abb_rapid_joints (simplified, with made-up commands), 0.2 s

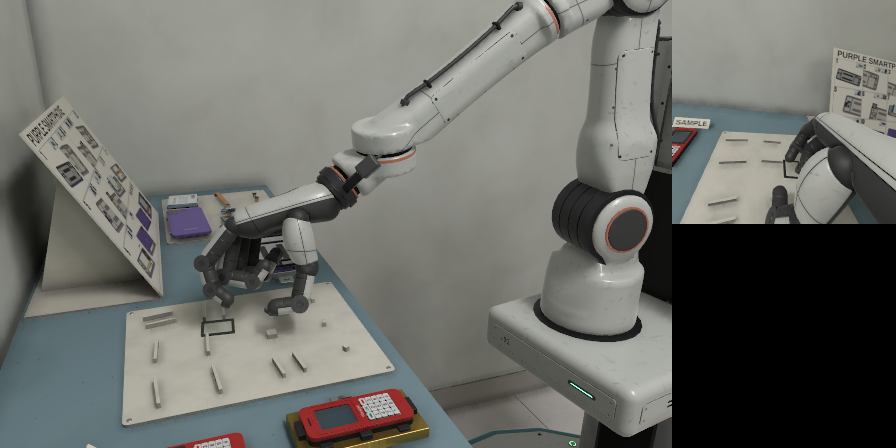R joints 13 -3 131 -97 -5 128, 632 -69 34, 36 27 -89, 82 -54 17, 25, tips 23 34 155, 23 100 157, 9 62 106, -14 57 94, -31 56 85. Torso joints 360. Base. Camera 829 577 394, -43 -84 -34, -89 46 -1
MoveAbsJ [13.2,-3.5,130.5,-97.1,-5.0,128.5], v10, fine, tool0;
g_MoveTo 25.4;
Set_thumb [23.2,33.9,154.7];
Set_index [23.3,99.5,156.9];
Set_middle [9.2,61.7,105.7];
Set_ring [-14.3,56.9,93.9];
Set_little [-30.6,55.6,84.8];
Set_torso [359.5];
Set_base [0.0,0.0,0.0];

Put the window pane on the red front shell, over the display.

MoveAbsJ [18.1,-1.2,127.6,-101.7,-13.9,133.6], v100, fine, tool0;
g_MoveTo 25.5;
Set_thumb [23.2,33.8,154.7];
Set_index [22.8,99.5,156.7];
Set_middle [9.2,61.7,105.9];
Set_ring [-14.3,57.7,93.9];
Set_little [-30.3,55.6,84.9];
